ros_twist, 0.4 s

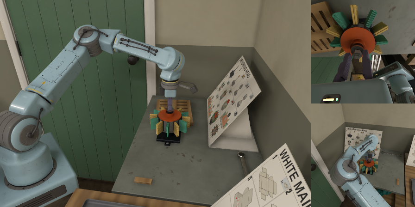R 585 -123 153, 0 0 -100, -60 -80 0, 29. Camera 63 -749 606, 52 71 -47, 81 -59 -1

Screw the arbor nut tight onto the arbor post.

twist: {linear: {x: 0.027, y: -0.005, z: 0.000}, angular: {x: 0.02, y: 0.00, z: 2.07}}
gripper: {position: 0.029}
